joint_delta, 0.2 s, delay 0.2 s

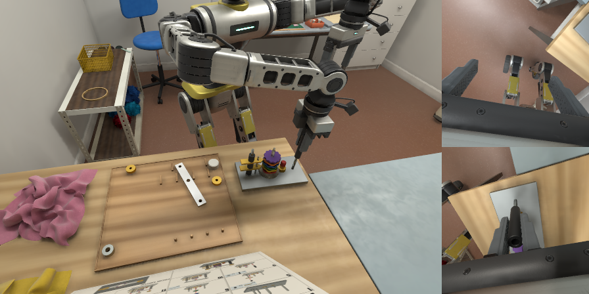R joints 99 18 -102 82 -81 83 -4, 486 -52 125, 0 0 -100, 92 -40 0, 17. L joints 111 49 -87 116 111 -101 69, 362 178 256, 0 0 -100, 0 -100 0, 110. Torso joints 354. Base. Camera 741 -510 571, -59 40 -71, 54 84 2

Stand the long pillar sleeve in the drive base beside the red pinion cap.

R445494473493456447504483
